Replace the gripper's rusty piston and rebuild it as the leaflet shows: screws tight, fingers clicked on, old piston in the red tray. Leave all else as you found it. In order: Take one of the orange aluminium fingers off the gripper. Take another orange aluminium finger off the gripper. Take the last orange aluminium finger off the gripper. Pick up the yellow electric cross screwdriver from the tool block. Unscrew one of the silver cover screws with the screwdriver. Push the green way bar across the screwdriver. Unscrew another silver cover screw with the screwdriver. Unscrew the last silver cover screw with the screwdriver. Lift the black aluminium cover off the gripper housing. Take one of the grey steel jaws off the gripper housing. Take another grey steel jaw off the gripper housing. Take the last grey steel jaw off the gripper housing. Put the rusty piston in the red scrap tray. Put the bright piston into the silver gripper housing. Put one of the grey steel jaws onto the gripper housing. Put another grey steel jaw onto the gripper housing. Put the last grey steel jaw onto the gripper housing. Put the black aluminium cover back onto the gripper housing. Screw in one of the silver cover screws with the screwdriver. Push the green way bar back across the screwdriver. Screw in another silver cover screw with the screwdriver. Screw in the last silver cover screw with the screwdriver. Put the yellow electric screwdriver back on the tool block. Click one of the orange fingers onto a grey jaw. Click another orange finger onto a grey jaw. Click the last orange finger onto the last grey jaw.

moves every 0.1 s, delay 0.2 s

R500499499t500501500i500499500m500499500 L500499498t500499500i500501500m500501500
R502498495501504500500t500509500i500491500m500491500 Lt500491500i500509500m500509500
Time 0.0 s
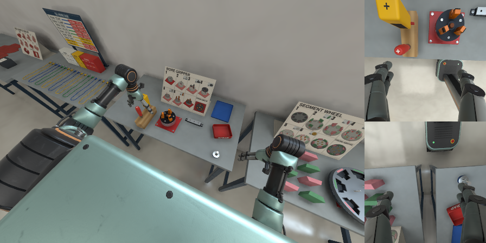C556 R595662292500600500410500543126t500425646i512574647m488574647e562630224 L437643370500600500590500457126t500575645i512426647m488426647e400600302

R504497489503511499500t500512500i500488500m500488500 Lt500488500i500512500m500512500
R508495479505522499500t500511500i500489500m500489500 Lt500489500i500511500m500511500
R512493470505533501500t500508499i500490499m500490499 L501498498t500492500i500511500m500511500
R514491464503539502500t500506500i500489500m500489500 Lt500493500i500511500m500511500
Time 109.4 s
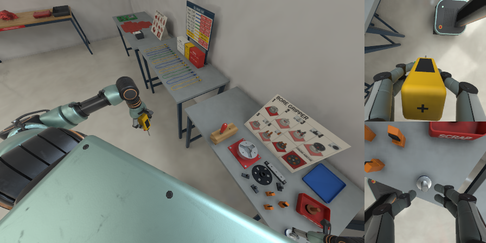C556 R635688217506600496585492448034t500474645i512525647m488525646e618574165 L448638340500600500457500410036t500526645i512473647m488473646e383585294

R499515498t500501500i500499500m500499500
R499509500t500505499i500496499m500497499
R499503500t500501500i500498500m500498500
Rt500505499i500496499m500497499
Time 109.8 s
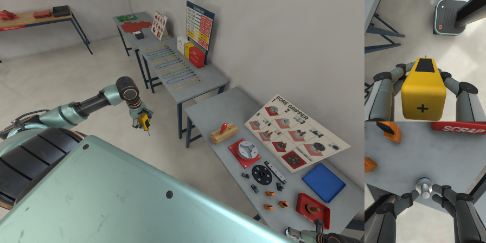C556 R635695217506600496585493448026t500478645i512521647m488521646e608587162 L448638340500600500456500410036t500526645i512473647m488473646e384585295

Rt500499500i500500501m500499500
Rt500503500i500497500m500497500
Rt500503501i500496501m500497501
Ri500495500m500497501
R500499499t500504500i500495500m500496500
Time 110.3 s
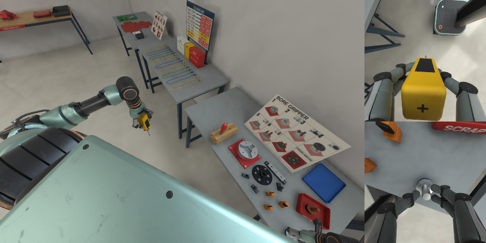C556 R635696217506600496585492448019t500482645i512518647m488518646e608587162 L448638340500600500457500410036t500526645i512473647m488473646e383585295

Rt500505500i500494500m500495500
Rt500503500i500495500m500495500
Rt500500499i500499500m500495500
Rt500504499i500497499m500498500
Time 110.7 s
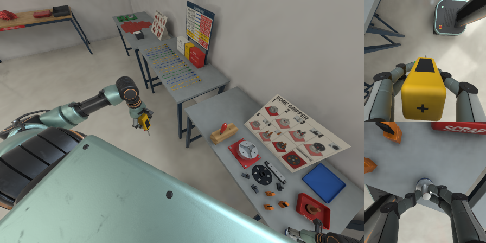C556 R635696217506600496585492448011t500485646i512512647m488514647e608587162 L448638340500600500457500410036t500526645i512473647m488473646e383585294

Rt500509496i500493497m500495498
Rt500514494i500490495m500492496
Rt500511496i500492497m500494497
Ri500492497m500494497
hold
R500497499
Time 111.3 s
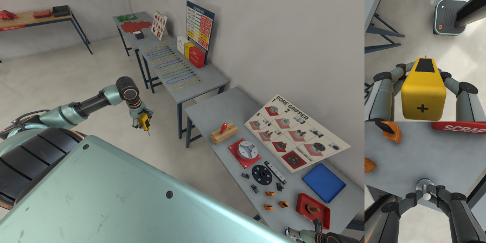C556 R635696217506600496585492448008t500487645i512511647m488512646e608587162 L448638340500600500457500410036t500526645i512473647m488473646e383585295

R500495499
R500490499t500511495m500493497
R499487500
R497487507t500512495i500490496m500491497
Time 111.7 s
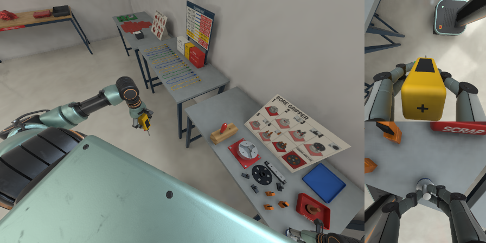C556 R635694216506600496585492448008t500487645i512511647m488512646e610584162 L448638340500600500457500410036t500526645i512473647m488473646e383585295

R494488515500501500500t500512495
R492485527t500514494i500488495m500490496
R489481537500502500500
R488479544 Li500522493m500521494
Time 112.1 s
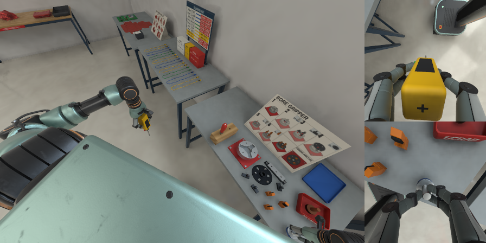C556 R633689223506600496585492448007t500487645i512511647m488512646e612584164 L448638340500600500457500410036t500526645i512473647m488473646e383585295

R487480547500502499500
R487483549501503499500
R487487550501503500500
R486491550500502500500
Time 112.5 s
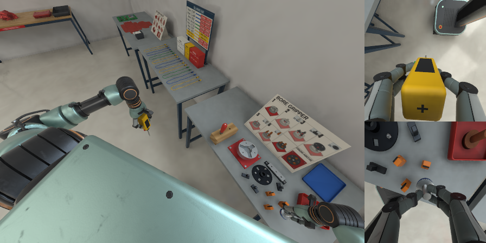C556 R628681244507600496583492444007t500487645i512511647m488512646e603603172 L448638340500600500457500410036t500526645i512473647m488473646e383585295

R486493551500502500500
R485494552500503500500
R486494551
R485494553500502499500
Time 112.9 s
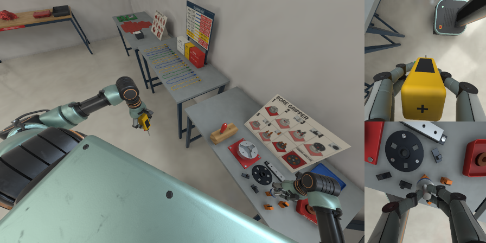C556 R622678266506600495581493441007t500487645i512511647m488512646e590622194 L448638340500600500457500410036t500526645i512473647m488473646e383585294

R486494551500503499500
R486494551500503500500
R486494551501502500500
R486495551501502500500
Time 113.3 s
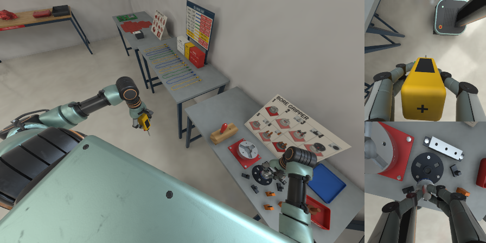C556 R616676289506600495578492438007t500487645i512511647m488512646e578627221 L448638340500600500457500410036t500526645i512473647m488473646e383585294

R487495550500503499500
R488495548
R489496544501502500500
R491496532501502500500
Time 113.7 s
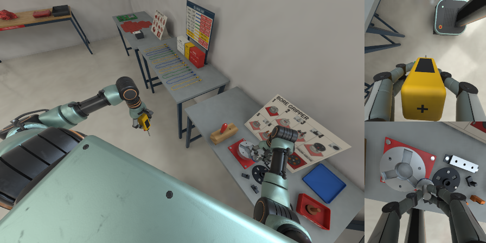C556 R610675312506600494576491436007t500487645i512511647m488512646e572622243 L448638340500600500457500410036t500526645i512473647m488473646e383585294

R494497519
R498503508
R500508500
R501506498
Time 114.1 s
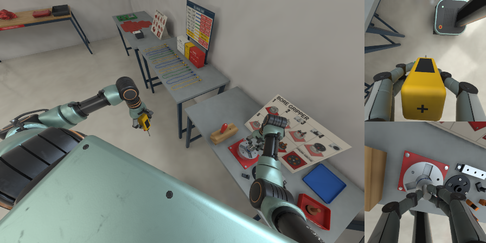C556 R607675322506600494575492434007t500487645i512511647m488512646e571617252 L448638340500600500457500410036t500526645i512473647m488473646e383585294

hold
hold
hold
hold
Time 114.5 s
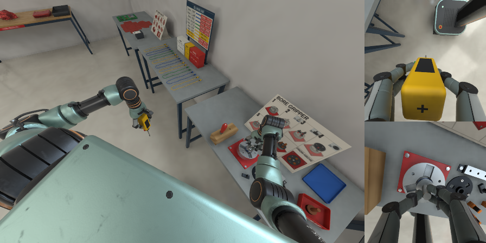C556 R607677322506600495575492434007t500487645i512511647m488512646e571617252 L448638340500600500456500410036t500526645i512473647m488473646e383585294

hold
R501499497
hold
hold
hold
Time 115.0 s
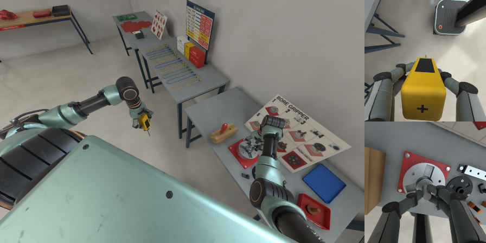C556 R608677322506600495575492434007t500487645i512511647m488512646e572618252 L448638340500600500457500410036t500526645i512473647m488473646e383585294

R500498499
R500499500
hold
R500500499
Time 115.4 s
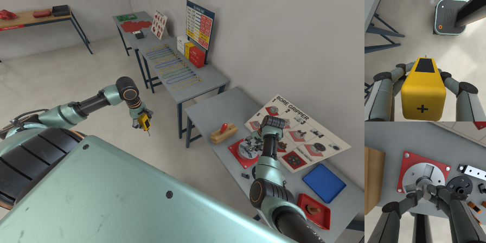C556 R608677322506600495575492434007t500487645i512511647m488512646e572617252 L448638340500600500457500410036t500526645i512473647m488473646e383585294

R500501499
R500503498
R500504498
R500504498
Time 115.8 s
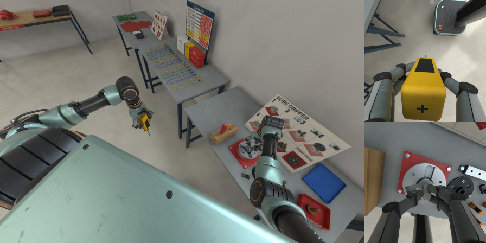C556 R608679323506600495575492434007t500487645i512511647m488512646e572617252 L448638340500600500457500410036t500526645i512473647m488473646e383585294

R500503498
R500504498
R500504498
R501504499
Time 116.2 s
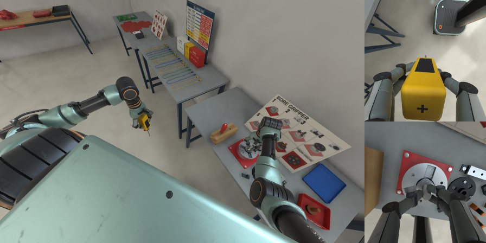C556 R607681322506600495575492434007t500487645i512511647m488512646e572617252 L448638340500600500457500410036t500526645i512473647m488473646e383585294

R501504499
R501504498
R500503498t500513494m500489495
R500503498
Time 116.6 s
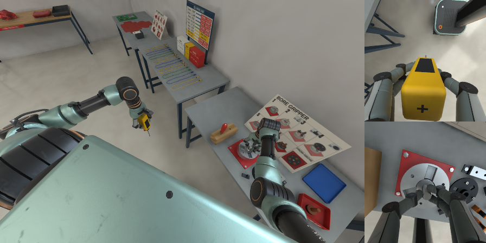C556 R608684322506600495575492434007t500487645i512511647m488512646e572617253 L448638340500600500457500410036t500526645i512473647m488473646e383585294

R500503499
R500502499
hold
hold
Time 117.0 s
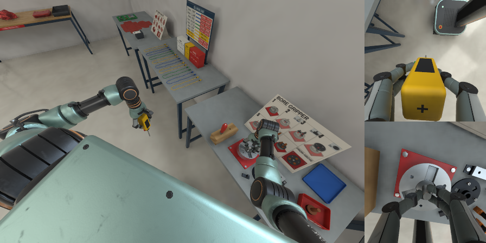C556 R607686323506600495575492434007t500487645i512511647m488512646e572617253 L448638340500600500457500410036t500526645i512473647m488473646e383585294

hold
Rt500507498i500494498m500495498
Rt500499500i500499500m500499500
R501498499t500498500i500501500m500501500
R501497498t500497500i500503500m500502500
R501489498t500497500i500504500m500504500
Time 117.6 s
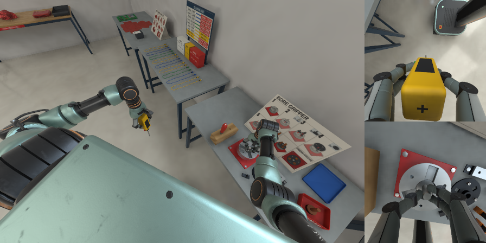C556 R607686323506600495575492434009t500486646i512512647m488513647e572617253 L448638340500600500457500410036t500526645i512473647m488473646e383585294

R501481498t500493500i500510500m500508500
R502483495t500493500m500508500
R505489490500500499500m500505500
R512492480
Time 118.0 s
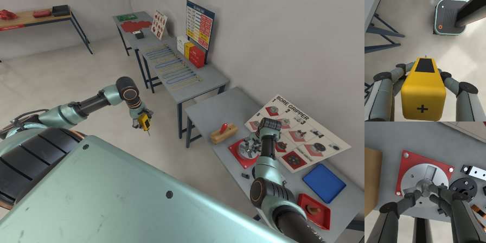C556 R608680322506600495575492434021t500481646i512518647m488518647e572618252 L448638340500600500457500410036t500526645i512473647m488473646e383585294

R519495471501500500500
R524501462
R527506457501501500500
R528510456
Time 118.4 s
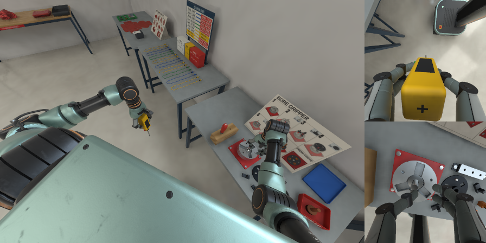C556 R614678313507600496575492434028t500477646i512522647m488522647e576622241 L449639340500600500457500410036t500526645i512473647m488473646e384585294

R528513456
R527513458501500499500
R527514457
R527514456
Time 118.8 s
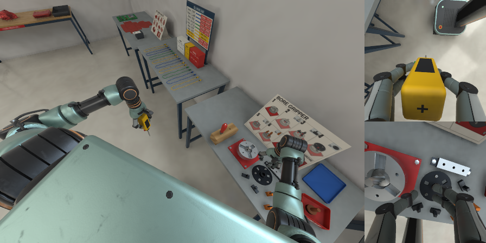C556 R625683295507600497574492434028t500477646i512523647m488522647e584625225 L448638340500600500456500410036t500526645i512473647m488473646e383585294

R527513457501501500500
R525512460
R523512464
R516509473501500499500
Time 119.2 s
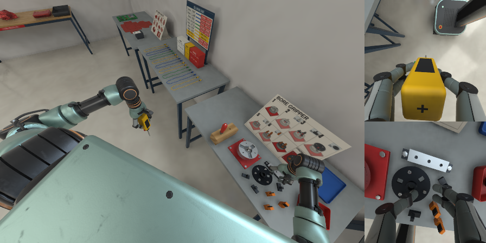C556 R637689277508600498574492433028t500477646i512523647m488522647e593622208 L448638340500600500457500410036t500526645i512473647m488473646e383585294

R510506482
R505502491
hold
hold
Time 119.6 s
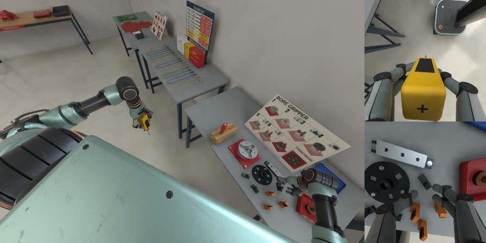C556 R643693267509600499574492433028t500477646i512523647m488522647e596620202 L448638340500600500457500410036t500526645i512473647m488473646e383585294

hold
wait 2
R499500499
R499500500
hold
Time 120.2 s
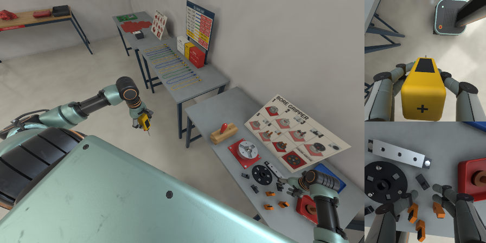C556 R644693267509600499574492433028t500477646i512523647m488522647e596620201 L448638340500600500457500410036t500526645i512473647m488473646e383585294

hold
hold
R500508499t500502499i500498499m500499500
R500516499500501500500t500507498i500494498m500496499
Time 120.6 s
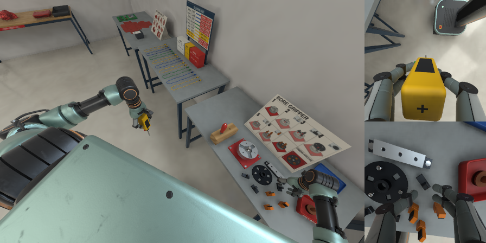C556 R643693267509600499574492433028t500477646i512523647m488522647e596620202 L448638340500600500457500410036t500526645i512473647m488473646e383585294

R500517499t500502500i500498500m500499500
R500513499t500505499i500495499m500496499
R500507499t500500501i500498501m500498501
R500501498500500500500t500503499i500497499m500497499
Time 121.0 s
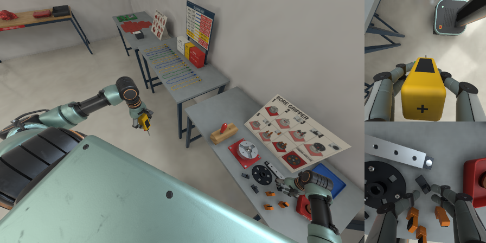C556 R643700267509600498573492432021t500481645i512519646m488520646e594621205 L448638340500600500457500410036t500526645i512473647m488473646e383585294

Rt500499501i500500501m500499501
hold
R500500499t500502501i500497501m500497501
Rt500504500i500495500m500495500
Rt500505500i500494500m500494500
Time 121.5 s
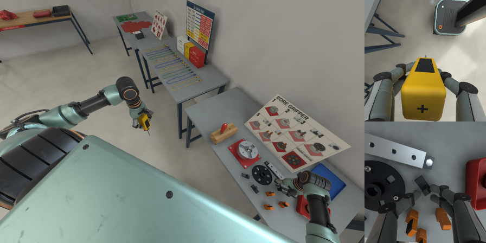C556 R643700267509600498573492432019t500481645i512517647m488517647e594621205 L448638340500600500457500410036t500526645i512473647m488473646e383585294

Rt500505500i500494500m500494500
R500499499t500505500i500494500m500494500
Rt500505500i500496499m500494499
Rt500500499i500499499m500494500
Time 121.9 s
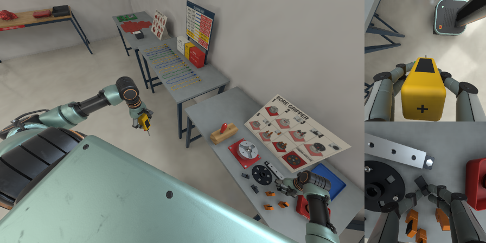C556 R643700267509600498573492432007t500487646i512512647m488511647e594621205 L448638340500600500457500410036t500526645i512473647m488473646e383585294

Rt500505497i500493497m500497498
Rt500510495i500489496m500494497
Rt500515493i500486494m500492495
Rm500494497
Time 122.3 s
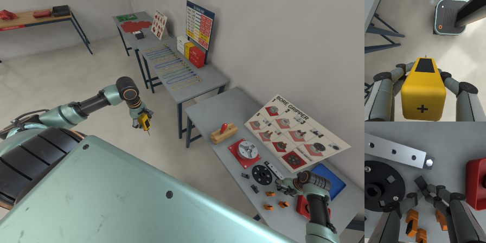C556 R643700267509600498573492432003t500488645i512511647m488505646e594621205 L448638340500600500457500410036t500526645i512473647m488473646e383585294

Rt500512495
R500498499t500511495i500485494
R500497499
R500495499
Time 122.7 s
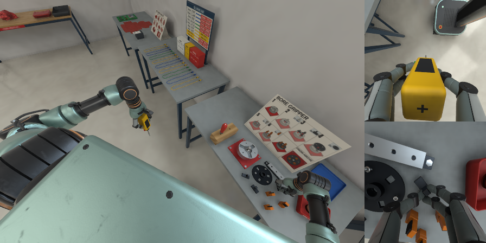C556 R643700267509600498573492432000t500491644i512512647m488500643e594621205 L448638340500600500457500410036t500526645i512473647m488473646e383585294

R500491499
R499487499
R497485502
R493485507500499500500
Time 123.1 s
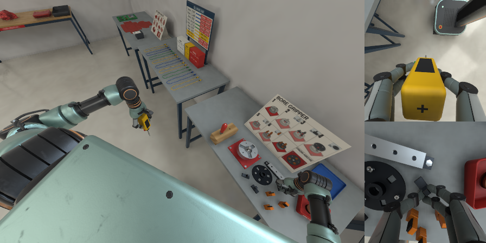C556 R643698267509600498573492432000t500491644i512512647m488500643e595621203 L448638340500600500457500410036t500526645i512473647m488473646e383585294

R484483517500498499500
R476481527501498499500
R470479535501497499500
R467480537500496499500
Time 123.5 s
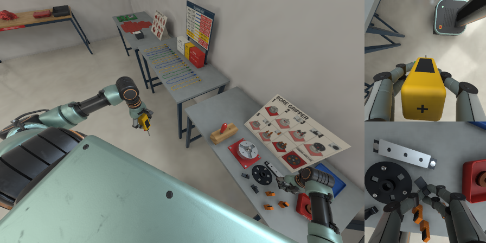C556 R638691273510600499574492434000t500491644i512512648m488500643e591623207 L448638340500600500457500410036t500526645i512473647m488473646e383585294

R465480539500496498500
R465481539500496498500
R466481539500496499500
R466481539501496499500
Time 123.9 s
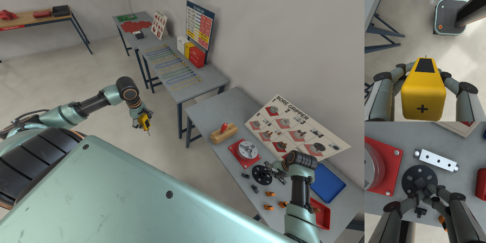C556 R625683289512599500578490438000t500491644i512512648m488500643e580627220 L448638340500600500457500410036t500526645i512473647m488473646e383585294

R469485534501497498500
R472489530500497498500t500510496i500484493
R482496520500498499500
R490502511
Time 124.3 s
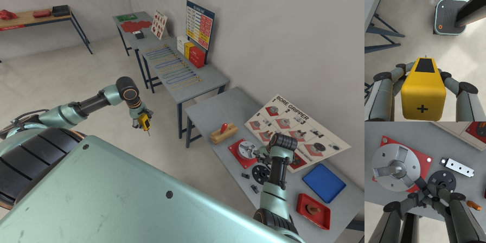C556 R610676306514599501581489442000t500491644i512512648m488500643e567627235 L448638340500600500457500410036t500526645i512473647m488473646e383585294

R497512504
R500518502
R501513500
hold
